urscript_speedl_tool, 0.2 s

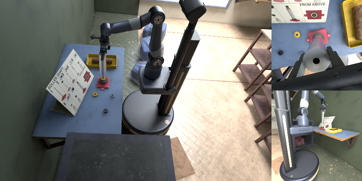R -144 918 1066, -12 99 -1, -8 0 100, 52. Base. Camera 1938, 9 77 64, 99 -11 0

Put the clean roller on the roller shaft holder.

speedl(in_tool([-0.021, 0.001, 0.196, 0.00, 0.00, 0.00]), a=5)
rq_move(158)
set_base([0.000, 0.000, 0.00])
